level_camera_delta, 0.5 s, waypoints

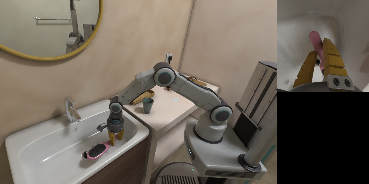R -88 654 598, -5 100 0, 76 4 -65, 37. Camera 1446, 4 49 87, 100 -7 0

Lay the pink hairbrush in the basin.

R494560494500515495468
